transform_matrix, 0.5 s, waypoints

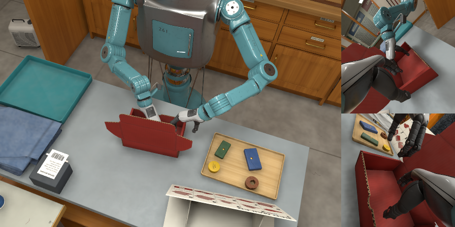R 553 57 56, 3 2 -100, 73 68 4, 84, tips 15 -3 125, 21 96 125, 4 96 126. L 548 188 128, 11 -5 -99, -18 98 -7, 63, tips 15 -8 124, 21 -87 126, 4 -86 125. Base. Camera 1305 332 1337, -55 -15 -82, -31 95 3
right matrix: -0.678 0.734 0.030 0.553 0.735 0.678 0.024 0.057 -0.002 0.038 -0.999 0.056; gripper: 0.084; thumb: 0.015 -0.003 0.125; index: 0.021 0.096 0.125; middle: 0.004 0.096 0.126
left matrix: -0.977 -0.183 0.106 0.548 -0.189 0.981 -0.051 0.188 -0.094 -0.070 -0.993 0.128; gripper: 0.063; thumb: 0.015 -0.008 0.124; index: 0.021 -0.087 0.126; middle: 0.004 -0.086 0.125
base: 0.000 0.000 0.000

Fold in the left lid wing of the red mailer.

right matrix: -0.678 0.734 0.031 0.553 0.735 0.678 0.025 0.057 -0.003 0.040 -0.999 0.001
left matrix: -0.664 -0.748 0.022 0.535 -0.720 0.631 -0.287 0.202 0.201 -0.207 -0.958 0.149; gripper: 0.061; thumb: 0.015 -0.009 0.125; index: 0.021 -0.085 0.125; middle: 0.004 -0.084 0.125
